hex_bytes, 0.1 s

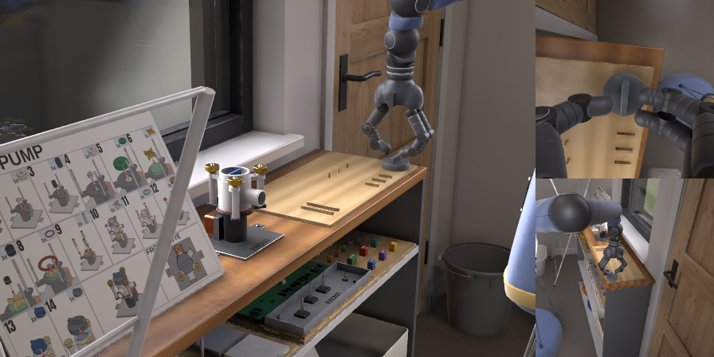R 297 525 1762, 0 100 0, 86 0 -50, 26, tips 0 -25 159, 15 23 160, -15 23 160. Camera 1427, 0 32 95, 100 0 0

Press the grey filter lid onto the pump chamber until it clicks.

8037FE828800800800D42800800800800800800800800800
